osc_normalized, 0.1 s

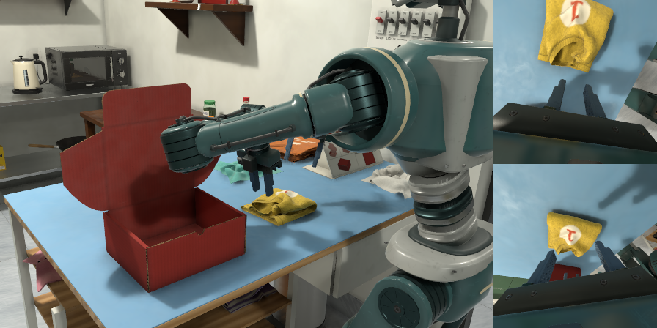R 447 -68 137, -11 40 -91, -85 -51 -12, 75. L 395 125 109, 4 -24 -97, -99 -15 -1, 35. Base. Camera -428 869 570, 72 -60 -33, -63 -78 3

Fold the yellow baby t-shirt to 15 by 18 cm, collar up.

[-0.007, 0.026, -0.037, 0.035, 0.042, -0.091, -0.36, 0.000, 0.000, 0.000, 0.000, 0.000, 0.000, 0.37, 0.000, 0.000, 0.000]
